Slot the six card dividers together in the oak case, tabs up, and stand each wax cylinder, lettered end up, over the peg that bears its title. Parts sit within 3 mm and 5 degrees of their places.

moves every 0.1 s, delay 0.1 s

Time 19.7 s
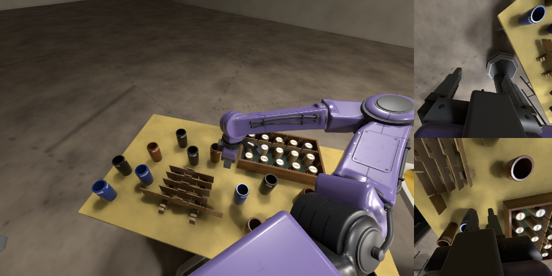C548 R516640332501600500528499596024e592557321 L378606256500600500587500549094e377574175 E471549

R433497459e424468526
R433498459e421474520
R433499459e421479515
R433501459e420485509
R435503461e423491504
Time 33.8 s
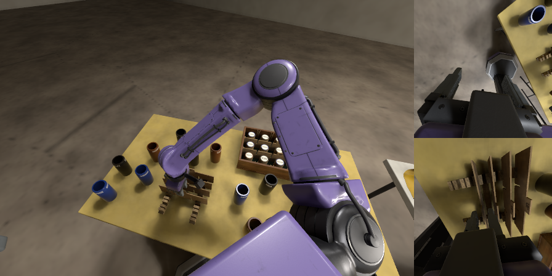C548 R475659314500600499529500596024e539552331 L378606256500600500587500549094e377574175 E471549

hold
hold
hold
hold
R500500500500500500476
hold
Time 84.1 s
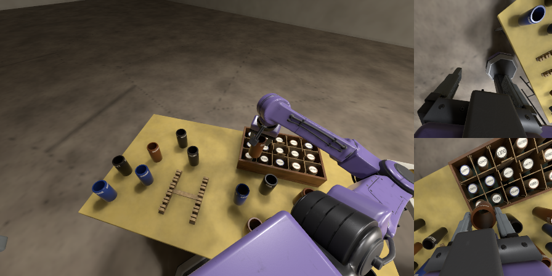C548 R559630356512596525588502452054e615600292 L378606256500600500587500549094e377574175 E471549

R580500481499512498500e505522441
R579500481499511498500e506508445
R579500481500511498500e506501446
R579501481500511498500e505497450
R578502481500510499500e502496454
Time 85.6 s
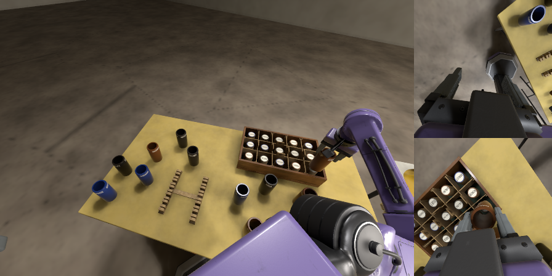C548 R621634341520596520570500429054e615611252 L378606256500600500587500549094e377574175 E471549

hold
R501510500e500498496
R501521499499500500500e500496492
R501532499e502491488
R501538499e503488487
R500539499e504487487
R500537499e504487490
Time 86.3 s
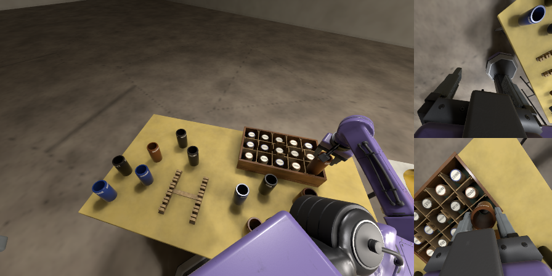C548 R622643341520596519570499429054e616608249 L378606256500600500587500549094e377574175 E471549

R500530499e504487493
R500523499e503490495
R500515499e502494497
Re501497498
hold
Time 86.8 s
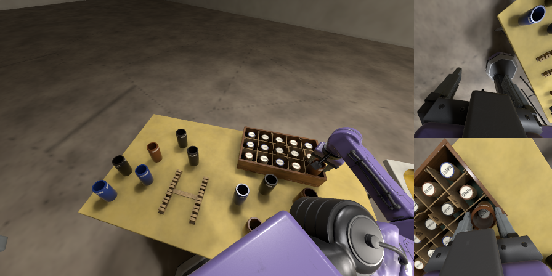C548 R622653341520596519570500429054e617605247 L378606256500600500587500549094e377574175 E471549

hold
hold
R500500500500500500518
hold
hold
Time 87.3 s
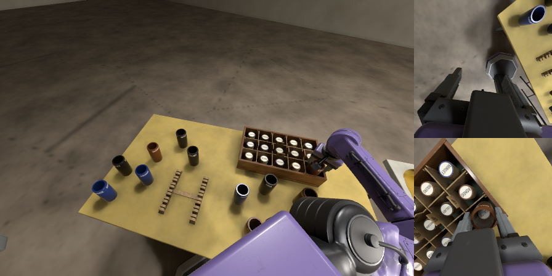C548 R622654341520596519570500429072e617605247 L378606256500600500587500549094e377574175 E471549

hold
R500498500
R500488500e506485501
R498476501e509477502
R486466504500499500500
R470462507500497500500
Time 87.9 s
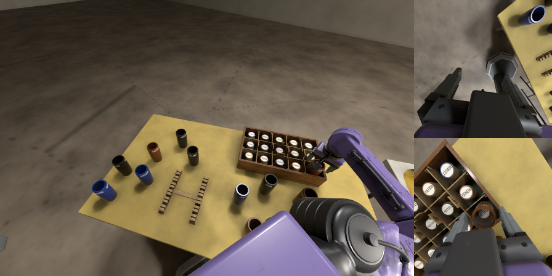C548 R621650341520596519570500429072e619599247 L378606256500600500587500549094e377574175 E471549

R452469511500496500500
R439479513500494500500
R431489514499493501500e508486536
R427495515500493501500e506488543
R425499514500492501500
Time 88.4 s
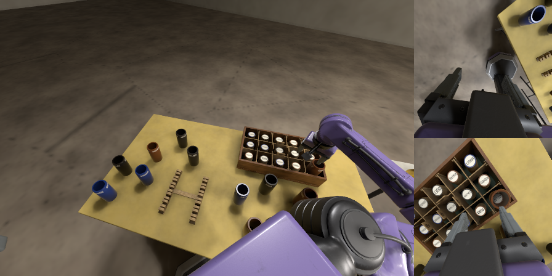C548 R605640345519596521574500433072e622593255 L378606256500600500587500549094e377574175 E471549

R425500514500492500500
R424501513500491500500
R424501513500491501500e493487563
R424502513500491501500
R425502513500491501500
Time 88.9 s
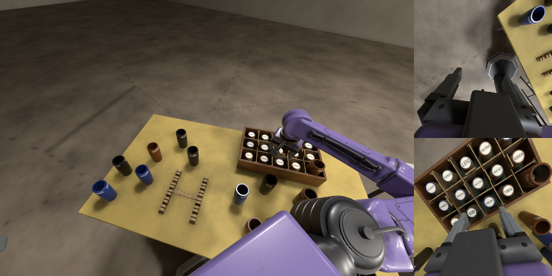C548 R574640351517596522581500442072e622587280 L378606256500600500587500549094e377574175 E471549

R425502512500491501500
R425502511500490501500
R424501511500490501500
R424502511500490501500
R424501511500491501500
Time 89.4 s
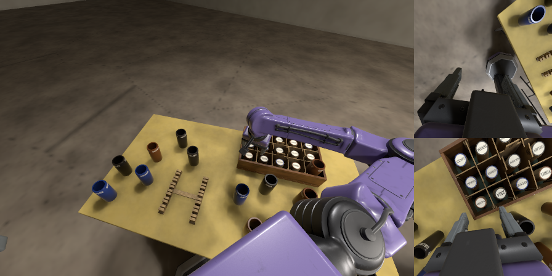C548 R545641355514596524588500452072e610578307 L378606256500600500587500549094e377574175 E471549

R424502510500491501500
R423502509500491501500
R423502509501491501500
R423502509501492501500e433487539
R423503508501492501500e432492533
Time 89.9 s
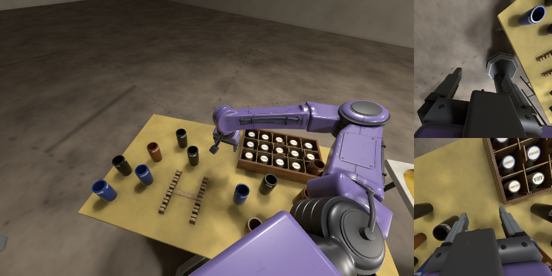C548 R516642359511596525593499462072e587569327 L378606256500600500587500549094e377574175 E471549

R424505508500492501500e432496527
R426508507500493501500e432500522
R437511506500494501500e443504515
R451513504500495501500
R469511503
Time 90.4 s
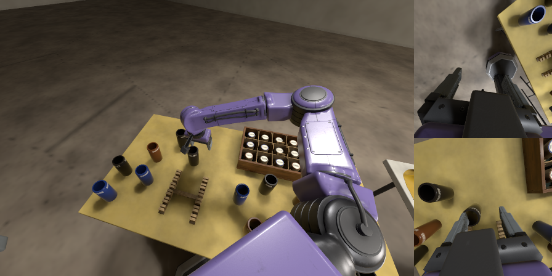C548 R490645362509596526596499471072e563569335 L378606256500600500587500549094e377574175 E471549

hold
hold
hold
hold
hold
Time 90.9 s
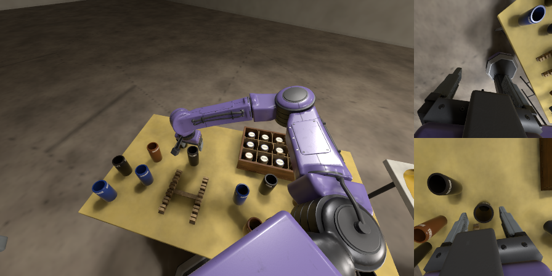C548 R484647362507596526596500473072e559570336 L378606256500600500587500549094e377574175 E471549

R500500500
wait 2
R500507500
R500514500501500500500
R500520500
R500521500
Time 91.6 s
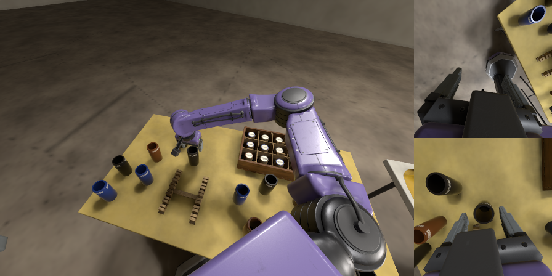C548 R484650363507596527596500473072e558571336 L378606256500600500587500549094e377574175 E471549

R500520500
R500517500e498511501
R500512500
hold
R501503500
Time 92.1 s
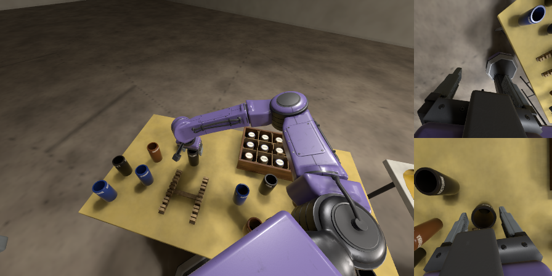C548 R484657362507596527596500473072e557575336 L378606256500600500587500549094e377574175 E471549

hold
hold
hold
R500500500500500500477
hold
hold
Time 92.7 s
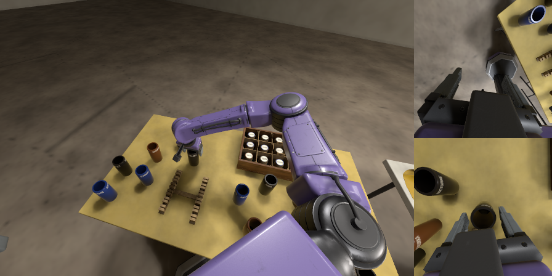C548 R484657362507596527596500473054e558575336 L378606256500600500587500549094e377574175 E471549

hold
R500498500
R501488500500500500493
R503475500500500500504
R514460500
R527451500e533479493
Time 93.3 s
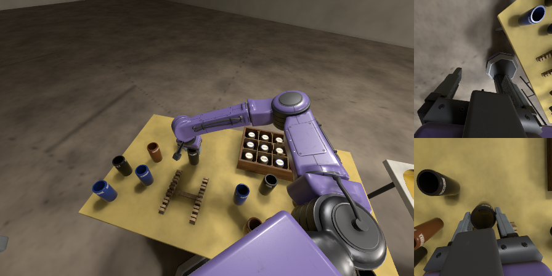C548 R485652362507596527596500473053e560572336 L378606256500600500587500549094e377574175 E471549

R543452500e551483488
R556459500
R566469501
R571477501
R574484500
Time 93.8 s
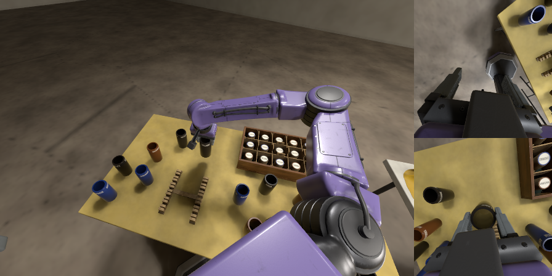C548 R504636363507596527596501473053e581567329 L378606256500600500587500549094e377574175 E471549

R575488500
R576492500
R576494500
R576495500
R576494500
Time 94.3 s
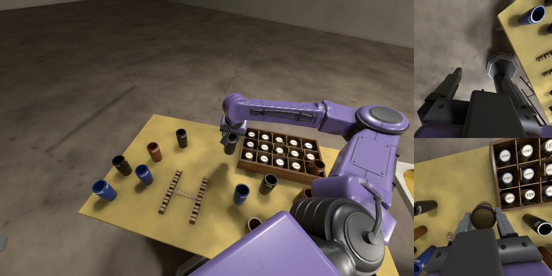C548 R533632363507596527596501473053e605573313 L378606256500600500587500549094e377574175 E471549

R576494500
R577495500e536530441
R577495500e529526442
R578495500
R578494501500500499500
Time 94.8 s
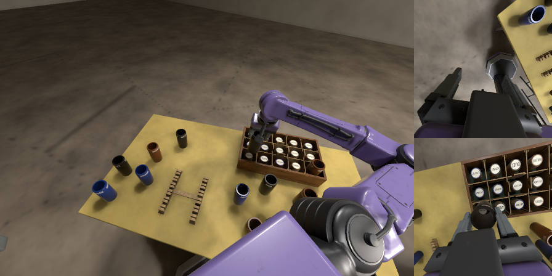C548 R561630363506596527596501473053e619585291 L378606256500600500587500549094e377574175 E471549

R578495501
R578495501
R577497500
R577498500
R574501500
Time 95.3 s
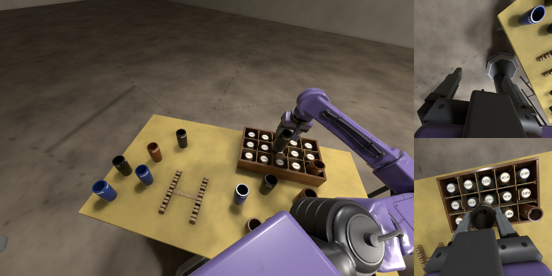C548 R590629364507596527596501474053e622592275 L378606256500600500587500549094e377574175 E471549

R563505500e499516480
R549509500
R531509499
hold
hold
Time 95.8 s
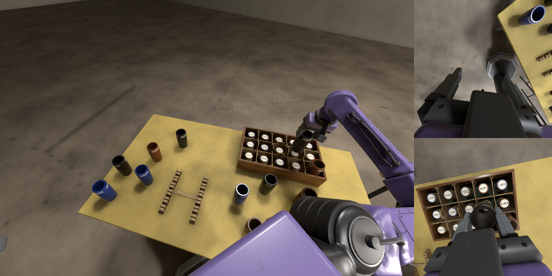C548 R608631364507596527596501473053e622596269 L378606256500600500587500549094e377574175 E471549

hold
hold
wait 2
R500512499
R500524499
R500536498
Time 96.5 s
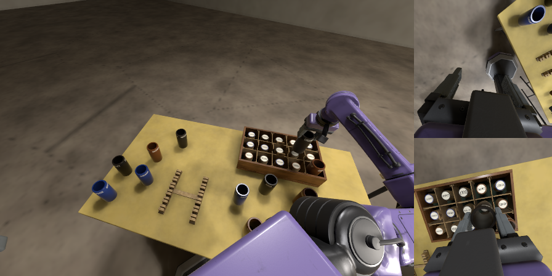C548 R609632364507596527596500473053e622597268 L378606256500600500587500549094e377574175 E471549

R500542499
R500544499e497510495
R500542500e497510496
R500535500e497509498
R500527499e498506498
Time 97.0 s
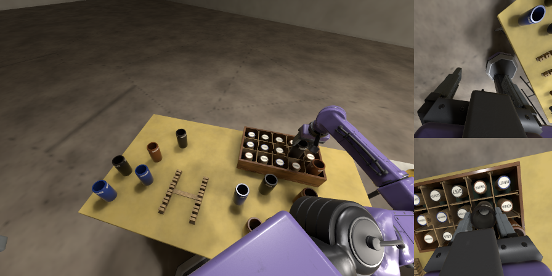C548 R609648364507596527596500473053e621600267 L378606256500600500587500549094e377574175 E471549

R500517499e499503499
Re499503499
hold
hold
hold
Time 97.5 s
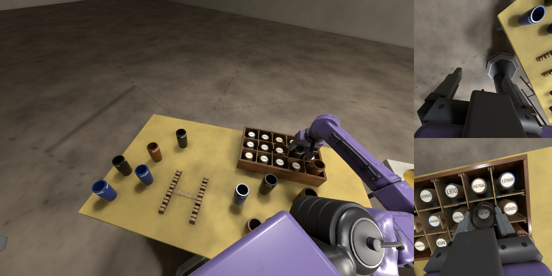C548 R609654363507596527596500473053e620601266 L378606256500600500587500549094e377574175 E471549

R500501500500500500519
hold
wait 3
R500500500
R500497500
R500486500
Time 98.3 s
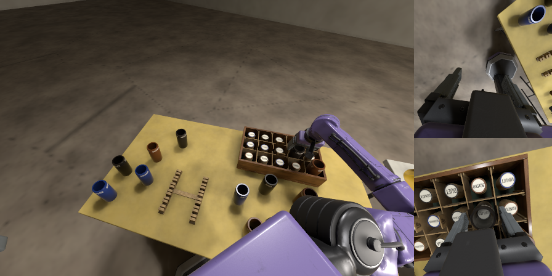C548 R609654363507596527596500473072e620601266 L378606256500600500587500549094e377574175 E471549

R497474501
R484465503
R467463506
R448470510
R435480513e500481538
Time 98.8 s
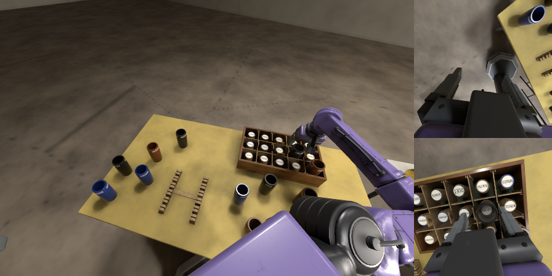C548 R603644365507596527596500473072e621597270 L378606256500600500587500549094e377574175 E471549

R427490514499500500500e497480545
R424496514
R423498514
R423500514
R422501514
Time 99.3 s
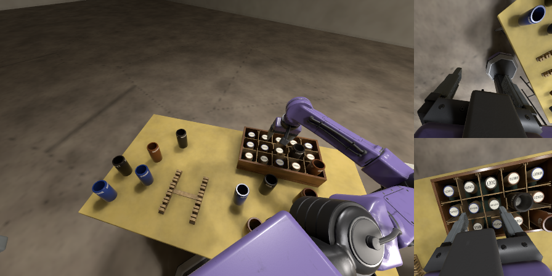C548 R576641370508596526596500473072e619588289 L378606256500600500587500549094e377574175 E471549

R422502514
R422502514
R422502514
R422502514
R422502515
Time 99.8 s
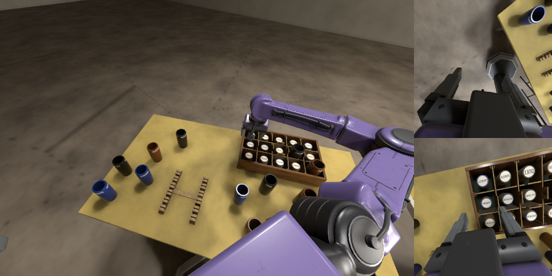C548 R547641376508596526596499473072e606574312 L378606256500600500587500549094e377574175 E471549

R422502514e440474548
R421502515
R421501515
R421502514
R421502514e427493527
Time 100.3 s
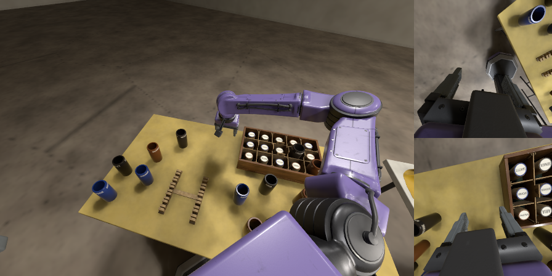C548 R518642381508596526596499473072e581565329 L378606256500600500587500549094e377574175 E471549

R421502514e427498521
R421502515e425504516
R421503515e422509511
R421506515500499501500e423514504
R424508514e422520499
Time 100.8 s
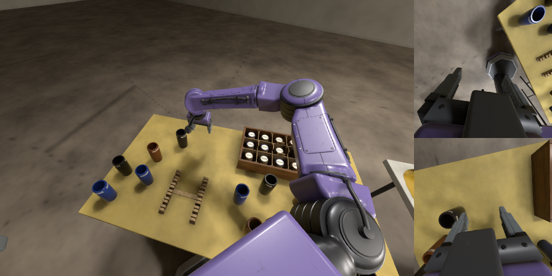C548 R488643387508596526596499473072e552566336 L378606256500600500587500549094e377574175 E471549

R435512512
R450514509
R469511506
R484507504
hold
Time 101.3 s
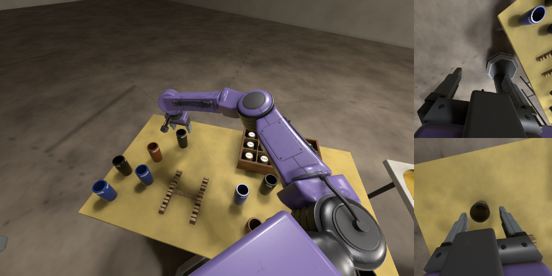C548 R467648390508596525596499473072e532573333 L378606256500600500587500549094e377574175 E471549

hold
hold
hold
hold
R501506501
R501512502
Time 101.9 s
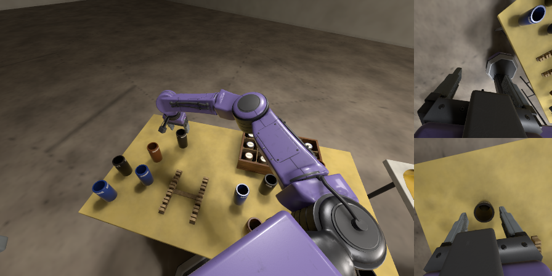C548 R466648391507596526596500473072e531573333 L378606256500600500587500549094e377574175 E471549

R501518502
R501521501
R500520501501500500500
R500517500
R500511500
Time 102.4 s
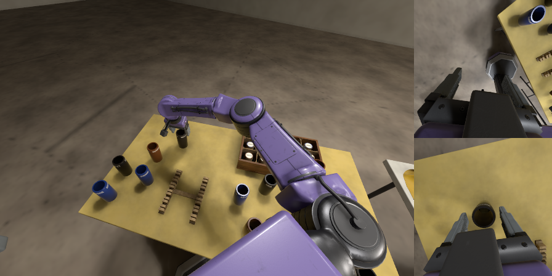C548 R466655391507596527596500473072e529577333 L378606256500600500587500549094e377574175 E471549

hold
hold
hold
hold
R500500500500500500477
hold
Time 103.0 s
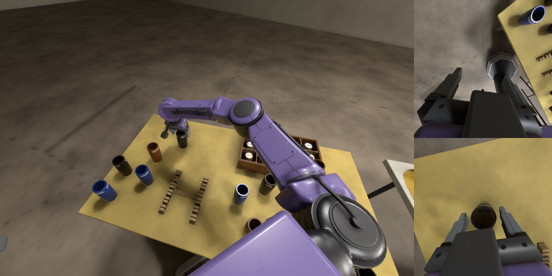C548 R466657391507596527596500473070e529577333 L378606256500600500587500549094e377574175 E471549

hold
R500500500500500501493
R501494500
R503483499
R515472498500499500504e524482506
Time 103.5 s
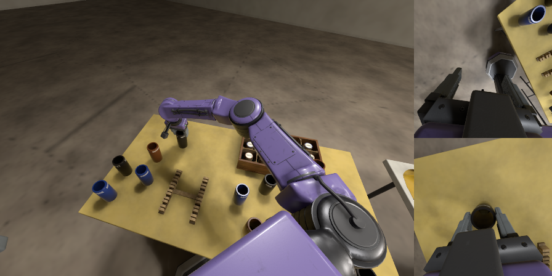C548 R467655391507596527596501473054e530576333 L378606256500600500587500549094e377574175 E471549

R532467494500496500500e545475509
R550467491500493500500e564472509
R562470488499491500500e575474505
R568475487499489500500e580479499
R570479486499488499500e580487493
